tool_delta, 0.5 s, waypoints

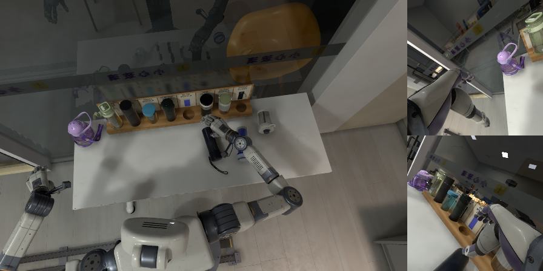R 18 1275 531, -52 78 34, -55 -61 57, 79, tips 15 0 125, 21 94 126, 4 94 126, -13 94 122, -27 93 108. L -654 1127 229, -17 97 15, 55 22 -81, 96, tips 15 12 123, 21 -106 124, 4 -106 125, -13 -107 122, -28 -104 102. Base. Camera 2177, 0 93 36, 100 0 0

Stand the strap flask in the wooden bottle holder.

R527440485544500406501t500500500i500500500m500500500r500501500l500502500 L500499500 B500499500
